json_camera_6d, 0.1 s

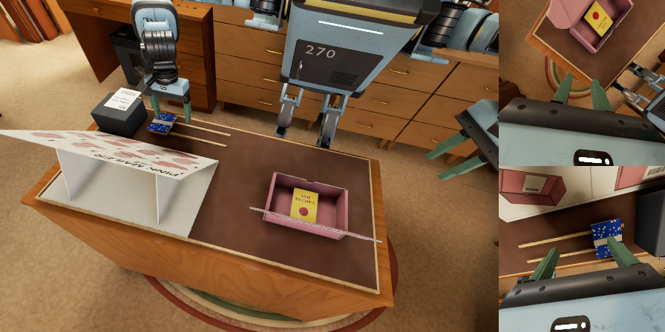R -240 -160 749, -9 66 74, -97 -22 8, 90. L 376 -3 470, -33 51 80, -21 -86 46, 35. Base. Camera 625, 7 -58 -81
{"right": {"position": [-0.240, -0.160, 0.749], "rotation": [-0.217, 0.715, -0.665, -0.972, -0.223, 0.078], "gripper": 0.090}, "left": {"position": [0.376, -0.003, 0.470], "rotation": [-0.922, 0.015, -0.386, -0.209, -0.861, 0.464], "gripper": 0.035}, "base": [0.000, 0.000, 0.000]}

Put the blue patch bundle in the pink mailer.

{"right": {"position": [-0.279, -0.181, 0.763], "rotation": [-0.218, 0.716, -0.663, -0.971, -0.227, 0.074], "gripper": 0.090}, "left": {"position": [0.376, -0.003, 0.470], "rotation": [-0.922, 0.016, -0.386, -0.209, -0.861, 0.464], "gripper": 0.035}, "base": [0.000, 0.000, 0.000]}
